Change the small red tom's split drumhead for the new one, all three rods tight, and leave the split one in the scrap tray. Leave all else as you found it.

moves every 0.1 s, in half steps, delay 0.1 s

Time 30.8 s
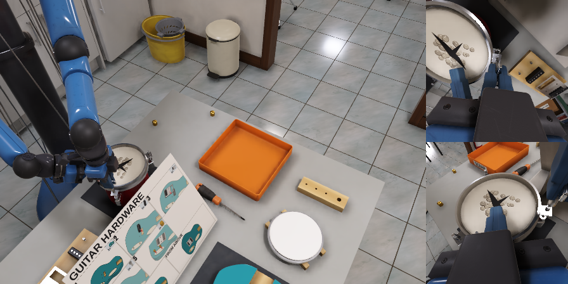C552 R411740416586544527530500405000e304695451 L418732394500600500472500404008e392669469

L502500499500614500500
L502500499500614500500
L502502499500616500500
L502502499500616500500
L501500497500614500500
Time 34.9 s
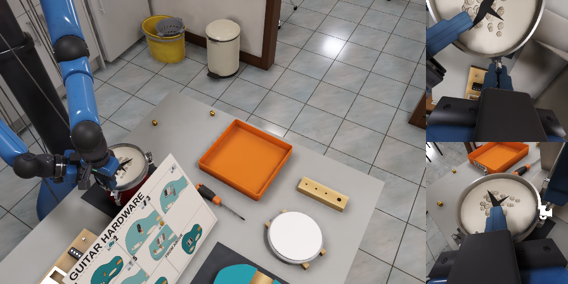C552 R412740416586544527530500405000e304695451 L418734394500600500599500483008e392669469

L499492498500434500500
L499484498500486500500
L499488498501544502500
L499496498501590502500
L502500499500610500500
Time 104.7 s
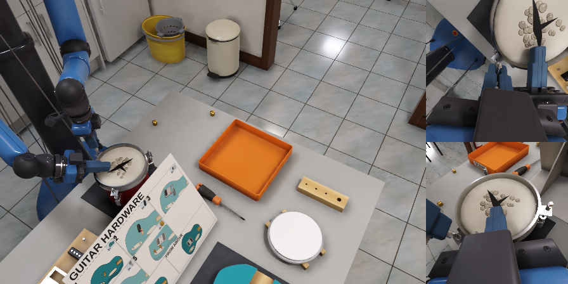C552 R411740416586544527530500405000e304695451 L399732432500600500477500403008e378695505

L502500499500614500500
L500500500501614502500
L499500498501614502500
L501500497500614500500
L502500499498614501500
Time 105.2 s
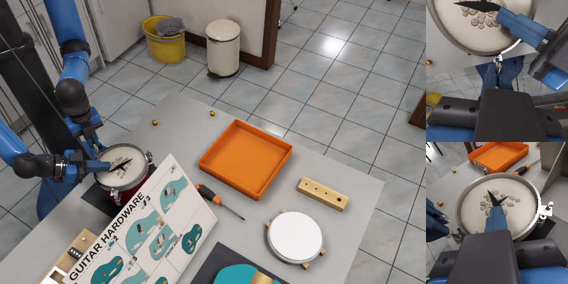C552 R411740416586544527530500405000e304695451 L398732432500600501406500465008e378695505

L502500499500614500500
L502502499500614500500
L502502499500614500500
L502500499500614500500
L502500499500614500500
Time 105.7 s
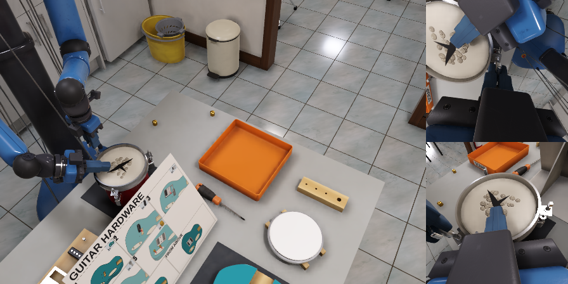C552 R411740416586544527530500405000e304695451 L399732432500600500425500566008e378695505

L501500497500616500500
L502502499500606500500
L502504499500566500500
L500508500501524502500
L500510500
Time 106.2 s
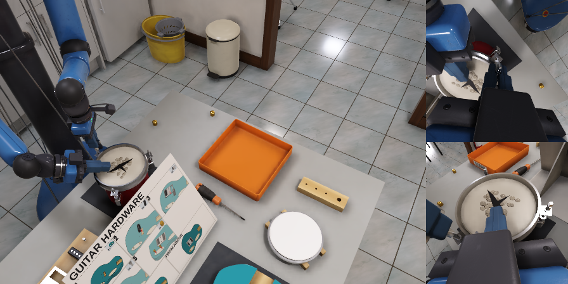C552 R411740416586544527530500405000e304695451 L399732432500600500500500600008e378695506

L502510499
hold
L502504499
hold
hold
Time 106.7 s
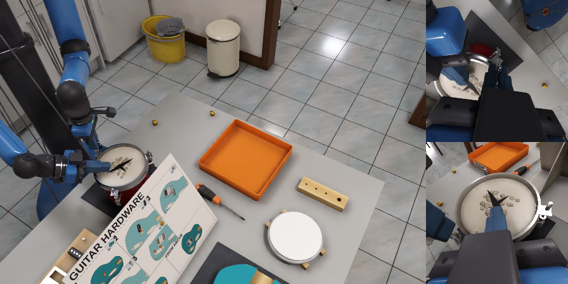C552 R411740416586544527530500405000e304695451 L398734432500600500500500600008e378695506

L502500499500452500500
L502500499500404500500
L502500499502386499500
L502500499502386499500
L503500501502386499500
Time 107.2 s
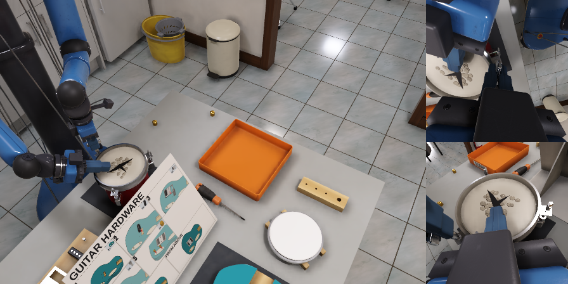C552 R411740416586544527530500405000e304695451 L398734432500600500437500578008e378695506

L503500501500386500500
L501500502500386500500
L500500500502386499500
L500500500502384499500
L501500502501386502500
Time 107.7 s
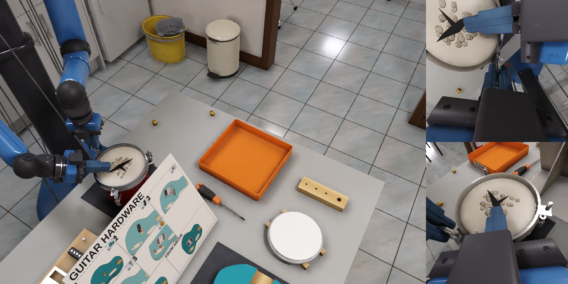C552 R411740416586544527530500405000e304695451 L398734432500600500402500480008e377695506

L501500502501386502500
L500500500503386501500
L500500500502386499500
L500500500500386500500
L501500502500386500500
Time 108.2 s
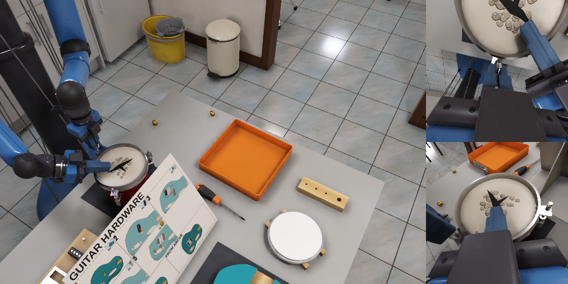C552 R412740416586544527530500405000e304695451 L399734432501600500472500404008e377695506

L500500500500386500500
L500500500500384500500
L500500500501384502500
L500500500501386502500
L500500500500386500500
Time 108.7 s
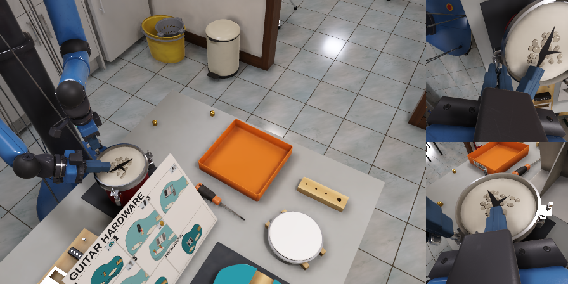C552 R412740416586544527530500405000e304695451 L399734432500600500572500431008e377695506

L500500500502386499500
L502500499502394499500
L502492499500434500500
L502484499500484500500
L502488499501540502500
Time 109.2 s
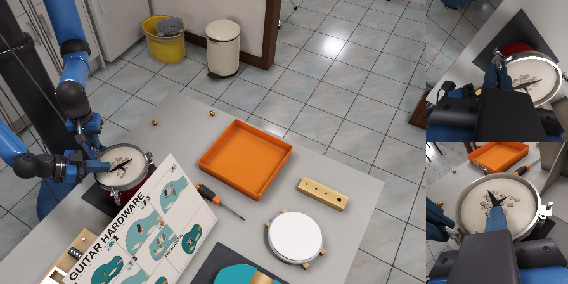C552 R411740416586544527530500405000e304695451 L398732432500600500600500505008e378695506

L502496499501584502500
L502500499500602500500
L501500497498606501500
L499500498498606501500
L502500499500604500500
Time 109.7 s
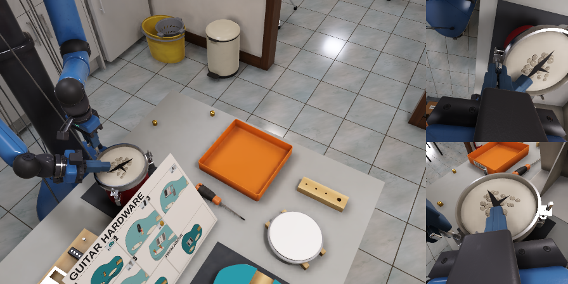C552 R411740416586544527530500405000e304695451 L398731432500600500565500424008e378695506

L502502499500606500500
L502502499501606502500
L502500499501604502500
L502500499500604500500
L502500499500606500500
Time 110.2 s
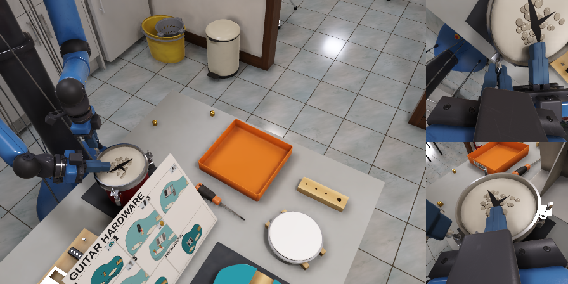C552 R411740416586544527530500405000e304695451 L399731432500600500481500402008e378695505

L500500500500606500500
L501500497500604500500
L501500497500606500500
L502500499500606500500
L502502499500598500500
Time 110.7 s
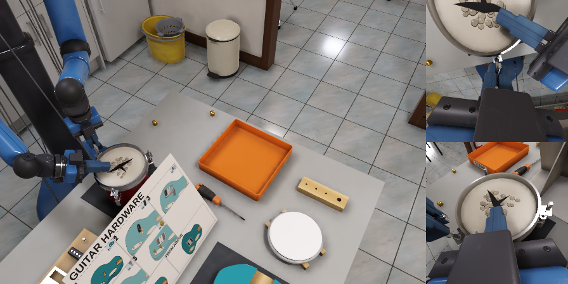C552 R411740416586544527530500405000e304695451 L398731432500600500404500473008e378695505

L502506499501560502500
L502510499501520502500
L502510499500504500500
L500510500
hold
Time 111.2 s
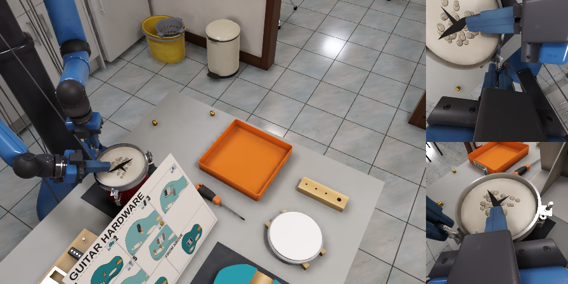C552 R411740416586544527530500405000e304695451 L399733432500600500400500500008e378695506

hold
hold
L502502499500460500500
L502502499500420500500
L500500500500406500500
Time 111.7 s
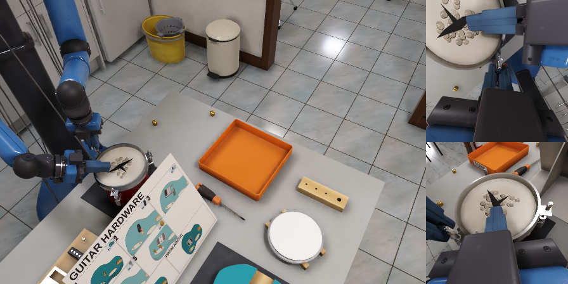C552 R411740416586544527530500405000e304695451 L398734432500600500404500471008e377695506

L500500500502406499500
L500500500503406501500
L501500502501406502500
L501500502500406500500
L500500500500406500500
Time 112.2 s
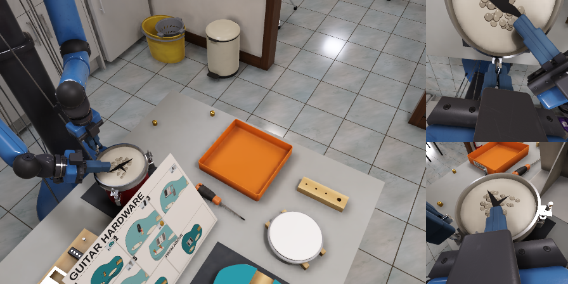C552 R412740416586544527530500405000e304695451 L399734432500600500455500411008e377695506

L500500500500406500500
R499508503 L502498499500412500500
R498478501 L503486498500446500500
R498444501 L506474499498482501500
R500418500 L524468514489494497500
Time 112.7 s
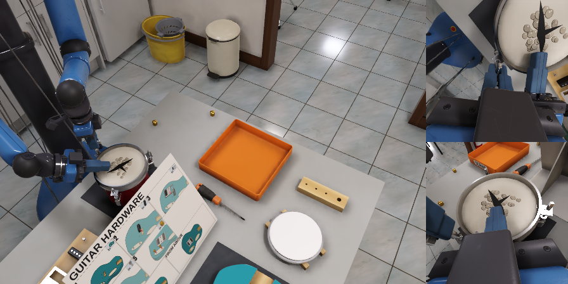C552 R411734416585545527530500405000e302695453 L399731432500600500522500402008e378695506

R499418503 L548468532479492491500
R499444503 L575470556472488486500
L594472578471484484500
L603472584477482483500
L608472581483480482500
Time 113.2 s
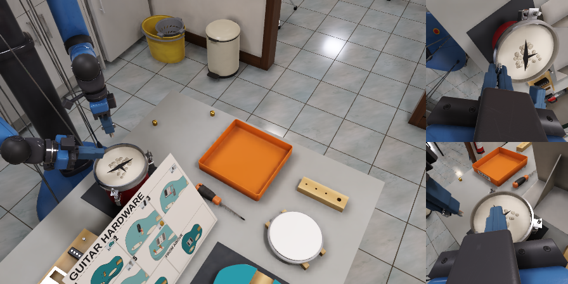C552 R411723416585546527530500405000e302696453 L417723446511597479531476408008e376699523

L612476577490480483500
L616482575496478484500
L619492573499478487500
L623500571504480491500
L623506568507482496500
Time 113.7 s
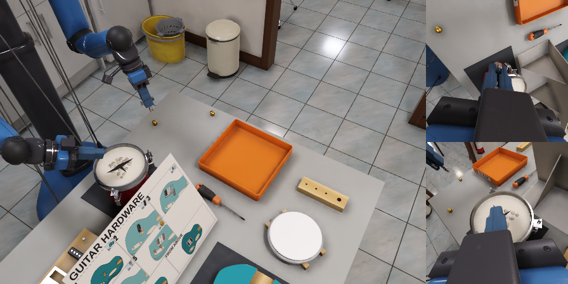C552 R411723416585545527530500405000e302696453 L448719466528593476544465417008e379699526

L623510568509482500500
L622512569511484503500
L620512570511484507500
L616512575510486510500
L611510578510486513500
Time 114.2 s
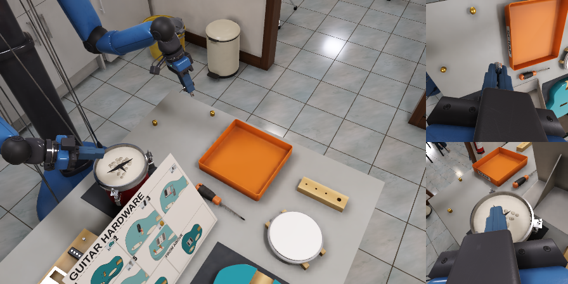C552 R411723416585545527530500405000e302696453 L484722488526596489559475423008e399694522

L607506584511486515500
L602502592510488517500
L594496596507488521500
L582488596507488524500
L561484583506490522500
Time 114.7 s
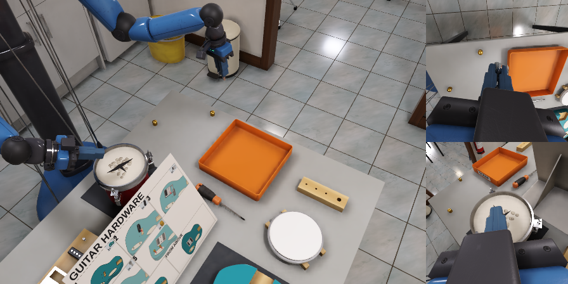C552 R411723416585545527530500405000e302696453 L508723510511599498570491429008e428678525

L538486563503494517500
L517490534502498508500
hold
hold
L499498498
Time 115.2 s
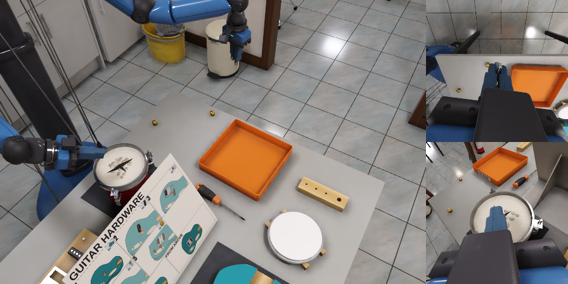C552 R411723416585545527530500405000e302696453 L516721521500600500573500432008e436671528

hold
B499501499
B497504498
B496507496
B494509493
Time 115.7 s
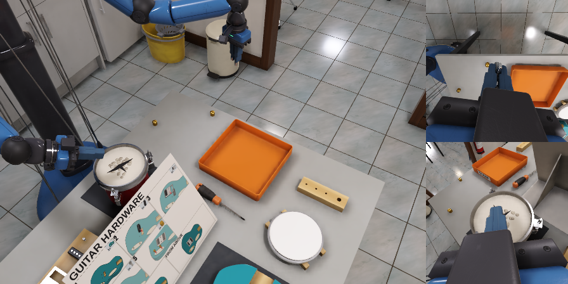C552 R411723417585545527530500404000e302696455 L516721521501600501572500431008e437671529

B492511491
B490514490
B489516488
B487518486
L501500502 B485521485
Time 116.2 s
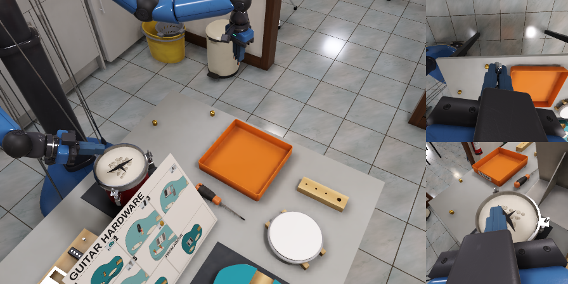C552 R410723422586545523526500403000e303696465 L520721522501600501569500428008e441671532

B484524483
B483525481
B481527480
B480529479
B479531477
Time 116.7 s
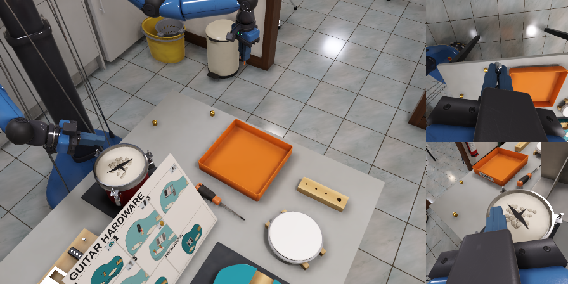C552 R409723431588545517518500402000e305696482 L526721523501600501564500423008e448670539

B478533476
B476535475
B476535474
B475537473
B474538472
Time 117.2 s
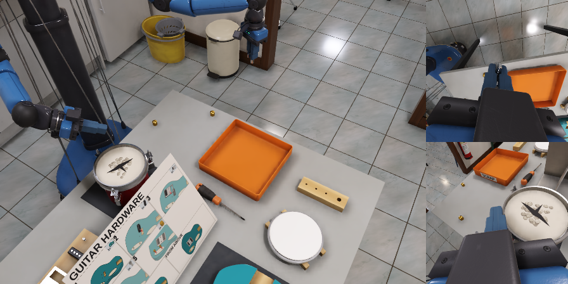C552 R409723443589545509510500400000e310696505 L533721524501600500557500418008e458670548

B474539471
B474540471
B473541471
B472541470
B472541470
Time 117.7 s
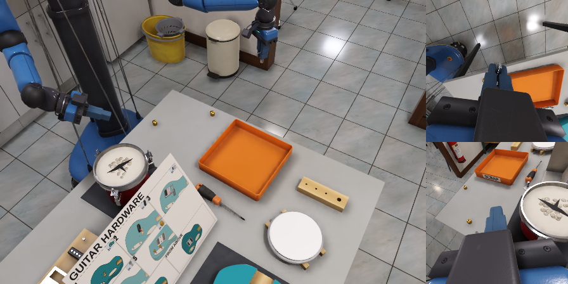C552 R410723459589545498497500400000e319696530 L543721524501600500547500412008e470670556

B472541470
B472541470
B473541470
B473541470
L500500500501500502500 B473540470
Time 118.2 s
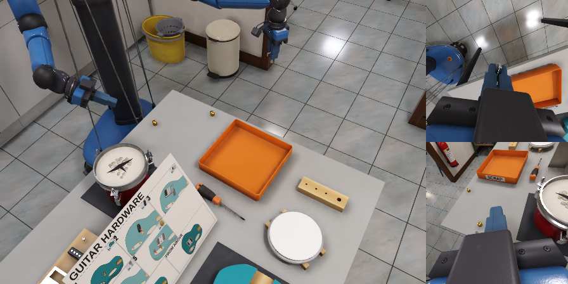C552 R413723473588545487486500401000e331696554 L553721523501600500536500407008e484670563

L500500500 B473539471
B474539472
B475538473
B475536473
B476535474
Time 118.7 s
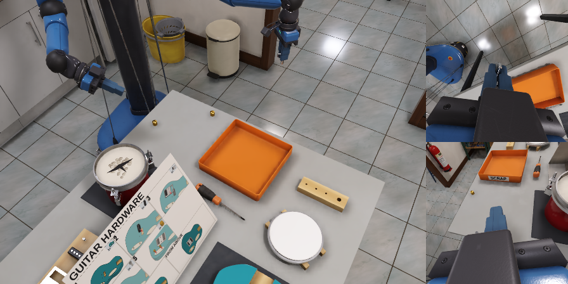C552 R417723485587545479476500403000e344696576 L561721521500600501527501404008e498670568

B477534475
B478532476
B479530478
B481529480
B482526481
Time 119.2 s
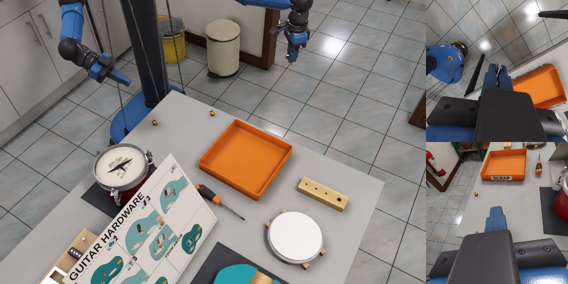C552 R421723496584545471467500405000e357696593 L568721518500600501518501402008e509670571

B483524482
B484522483
B486520485
B488517487
B490515489
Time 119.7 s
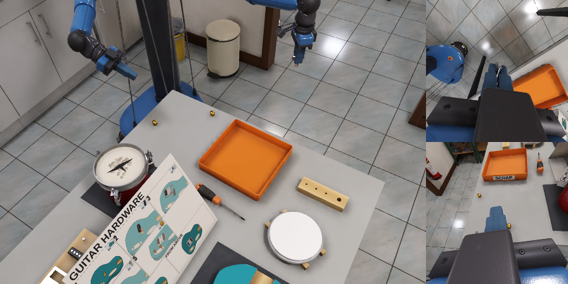C552 R425723503582545466461500408000e366696603 L573721516500600501511501401008e517670572

B491513490
R499500498 B493511492
B495508495
B496505497
hold
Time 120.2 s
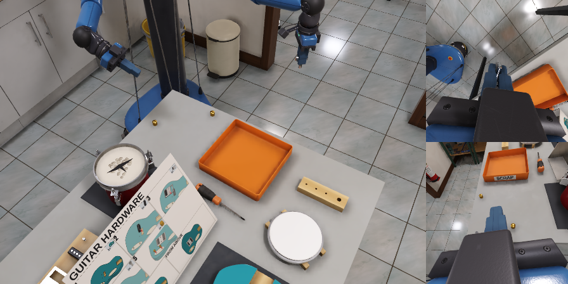C552 R427723507581545463459500409000e371696608 L575721515500600501509501400008e521670573

B499502498
B500504497
B499509494
B499513492
B498518490
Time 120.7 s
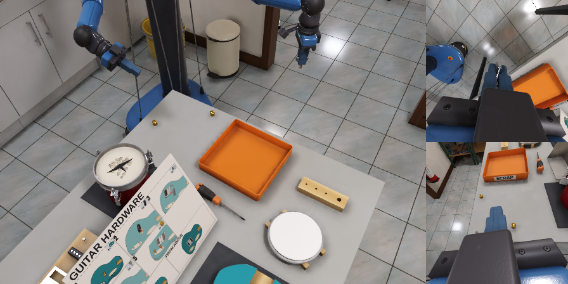C552 R428723507581545462457500410000e374696609 L576720512500600501507501400008e523670571

B498522487
B498526484
B498529482
B497532479
B497536477
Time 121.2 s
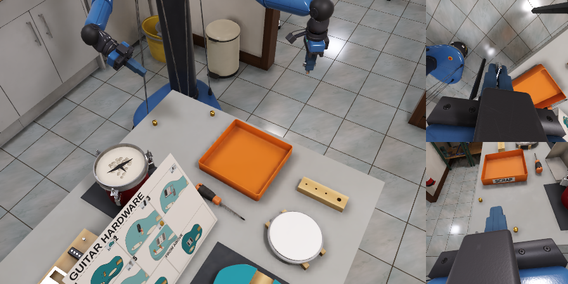C552 R434723506578545457451500413000e386696611 L582721502500600501500501400008e533670564

B497539475
B497542474
B497545472
B497548471
B496549469
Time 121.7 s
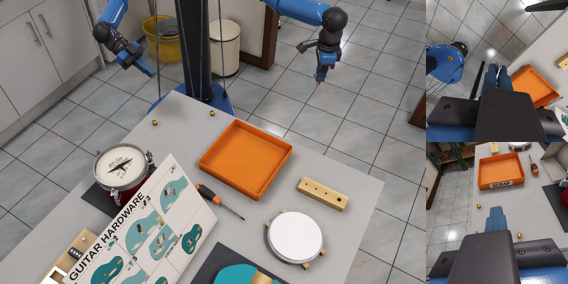C552 R443723504573545449443500418000e406696614 L590721485500600500490501401008e547670552

B496550469
B496551468
B497552467
B496553466
B496554467
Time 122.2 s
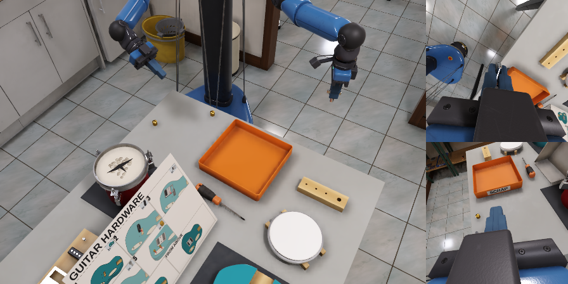C552 R452723501567545441434500425000e430696614 L596721466500600500479501402008e563670535

B496553467
B497553467
B496552468
B496550469
B497548469
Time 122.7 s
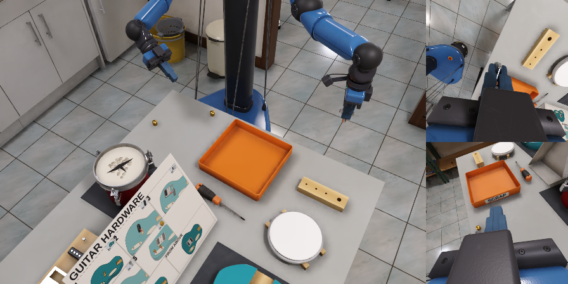C552 R463723496559545433425500434000e455696611 L601721443500600501467501406008e576670516

B497547470
B496545472
B496542474
B497539476
B498535478
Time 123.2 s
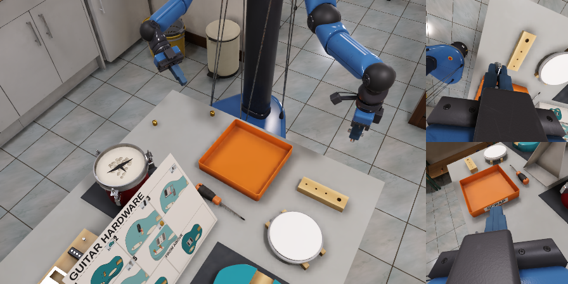C552 R472723490551545427418500443000e475696606 L603721421500600501456501410008e586670499

B498532480
B497529482
B497525484
B498521487
B499517490
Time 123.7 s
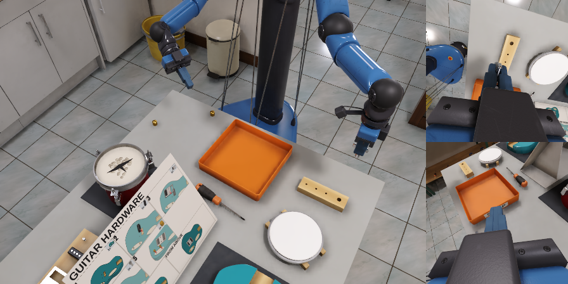C552 R476723487546545424414500449000e487696602 L602721409500600501450501413008e591670488

B499512492
B499508494
hold
hold
hold
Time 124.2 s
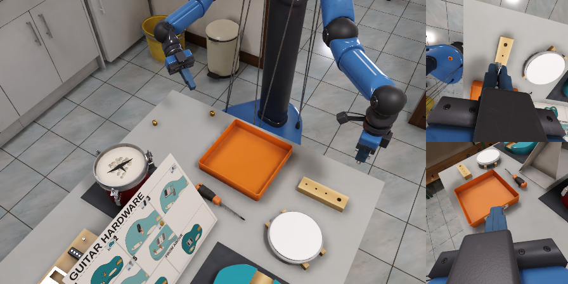C552 R477723486544545423413500450000e490696601 L602721406500600501449501414008e592670485

hold
hold
hold
B501501499
B505507493
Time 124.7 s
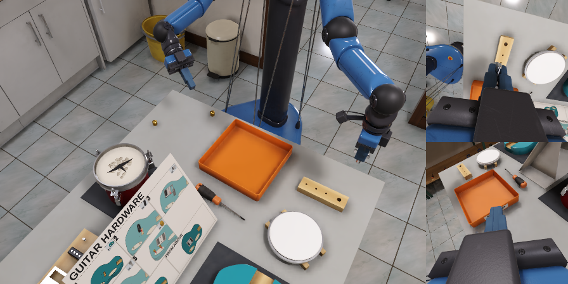C552 R477723486544545423413500450000e490696601 L602721406500600500449501414008e591670485

B508513487
B508514487
hold
hold
hold
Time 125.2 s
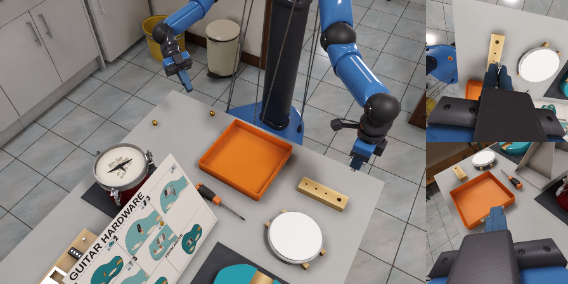C552 R475724482542546422412500453000e492696598 L598722398500600501446501416008e589670479

hold
hold
hold
hold
hold
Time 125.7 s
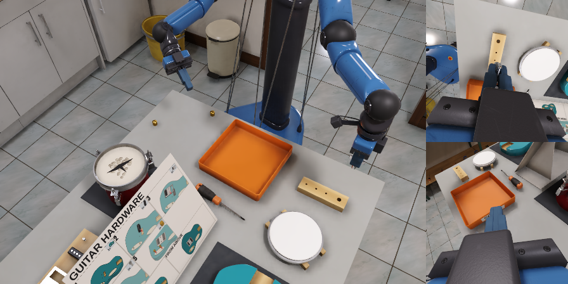C552 R475723484542545421412500453000e492696598 L597720401501600500446500416008e589670479

hold
hold
R498500505 L498496505
R499508503e500510500 L499508503e500510500
R500524500e500526500 L500526500e500526500
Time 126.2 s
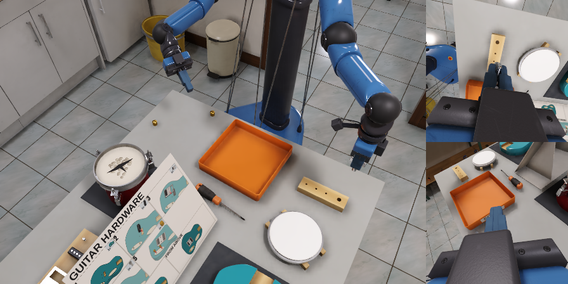C552 R475723484542545421412500453000e492696598 L597721400500600500446500416008e589671479

R501540497e500538500 L501540497e500538500
R501550497e500542500 L501550497e500542500
R500550500e500542500 L500552500e500544500
R501544502e500542500 L499542503e500542500
R499540503e500540500 L499536503e500540500
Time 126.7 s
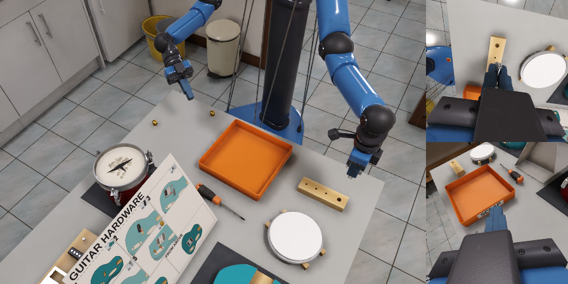C552 R475736483542545422412500453000e492707598 L597734400500600501446501416008e589682479

R499536503e500540500 L501536502e500540500
R500538500e500540500 L500540500e500540500
R500540500e500540500 L500538500e500540500
R500538500e500540500 L500536500e500540500
R500528500e500540500 L500528500e500538500
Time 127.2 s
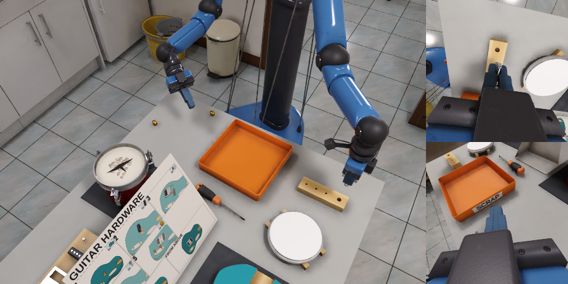C552 R475747483542545421412500453000e492718598 L597744400500600500446501416008e589693479

R500514500e500528500 L501514502e501526497
hold
hold
R501500502
L500502500
